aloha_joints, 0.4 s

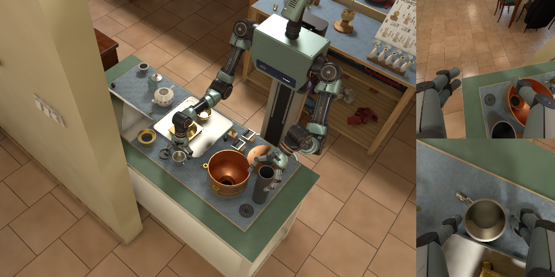R joints 30 -3 70 4 -87 66, 631 -188 48, 23 11 -97, 44 -90 0, 84, tips 0 -51 146, 12 50 147, -12 50 147. L joints 43 18 104 29 -101 86, 663 282 385, 69 -18 -70, -25 -97 0, 89, tips 0 54 146, 12 -52 147, -12 -52 147. Torso joints 739. Base. Camera 1421 590 1664, -48 -37 -80, -64 77 4
[0.749, 0.317, 1.815, 0.506, -1.758, 1.497, 0.71, 0.000, 0.054, 0.146, 0.012, -0.052, 0.147, -0.012, -0.052, 0.147, 0.529, -0.050, 1.226, 0.067, -1.515, 1.144, 0.66, 0.000, -0.051, 0.146, 0.012, 0.050, 0.147, -0.012, 0.050, 0.147, 0.739, 0.000, 0.000, 0.000]

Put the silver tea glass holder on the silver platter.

[0.749, 0.317, 1.815, 0.506, -1.758, 1.497, 0.71, 0.000, 0.054, 0.146, 0.012, -0.052, 0.147, -0.012, -0.052, 0.147, 0.528, -0.050, 1.228, 0.068, -1.515, 1.143, 0.45, 0.000, -0.039, 0.146, 0.012, 0.034, 0.147, -0.012, 0.034, 0.147, 0.739, 0.000, 0.000, 0.000]
